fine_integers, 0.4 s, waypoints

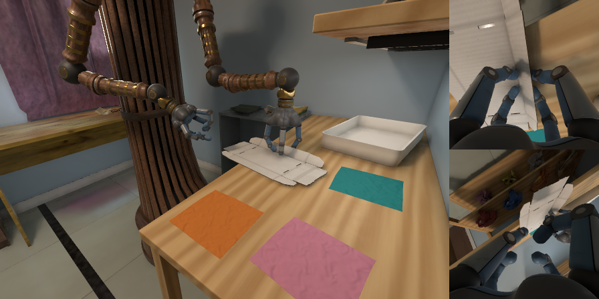R 397 -71 879, 69 32 -64, 58 27 77, 15, tips 0 0 179, 34 0 132, 0 35 132, -34 0 132. L 645 119 823, -1 -1 -100, -42 91 0, 38, tips 0 28 179, 28 -1 179, 0 -29 179, -28 1 179. Base. Camera 1010 -642 1178, -62 68 -40, 75 66 -4
39703,-7131,87854,13473,21042,9846,1529,0,-22,17875,3392,12,13228,-6,3466,13243,-3395,24,13240,64451,11880,82341,6814,-30575,77,3774,0,2847,17897,2820,-108,17864,-14,-2886,17902,-2847,59,17891,0,0,0

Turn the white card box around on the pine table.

39704,-7164,87848,13476,21042,9854,1494,0,35,17817,3376,-8,13196,-1,3490,13225,-3414,-10,13217,65776,11166,82276,3739,-31129,27,3777,0,2933,17895,2784,47,17860,-13,-2924,17886,-2709,-31,17882,-19,1,1
